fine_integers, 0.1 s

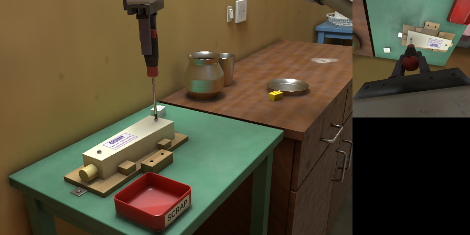R 753 149 1007, -1 0 -100, -39 92 0, 31. Base. Camera 243 770 1179, 54 -75 -39, -82 -57 -3
75346,14925,100714,6166,-30745,16,3089,0,0,0

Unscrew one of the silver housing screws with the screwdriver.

75327,15182,100214,14399,-27869,45,2143,1,5,1
